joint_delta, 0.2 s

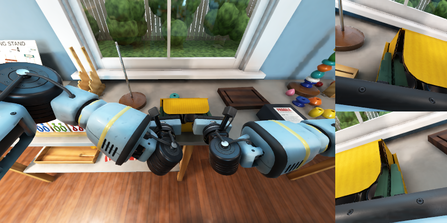R joints 117 39 -107 134 -6 -96 106, 548 -144 103, 98 -2 -20, -3 -100 -5, 2. L joints 131 9 -117 120 15 -106 124, 547 18 102, 98 5 -20, 6 -100 4, 2. Torso joints 299. Base. Head 0 46. Camera 228 0 421, 70 0 -72, 0 -100 0

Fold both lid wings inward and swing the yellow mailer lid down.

R502497501497508503492498 L500498500499501506496498 B500500500
